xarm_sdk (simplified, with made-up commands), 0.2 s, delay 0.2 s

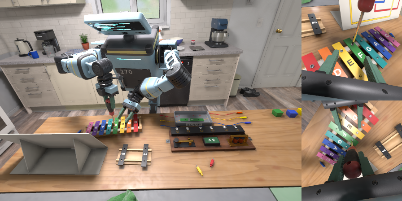R 487 6 206, 2 -1 -100, 33 94 0, 32. L 431 32 72, 76 -36 -54, -43 -90 0, 60. Base. Camera 1067 397 637, -81 -23 -53, -24 97 -5
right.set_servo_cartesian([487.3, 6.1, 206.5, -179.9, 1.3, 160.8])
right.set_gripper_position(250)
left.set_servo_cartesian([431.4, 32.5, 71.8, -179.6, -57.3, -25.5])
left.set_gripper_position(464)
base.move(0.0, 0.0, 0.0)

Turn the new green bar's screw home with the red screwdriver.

right.set_servo_cartesian([489.0, 6.6, 201.5, -180.0, 1.4, 125.3])
right.set_gripper_position(3)
left.set_servo_cartesian([432.0, 32.4, 71.2, -179.7, -57.2, -25.5])
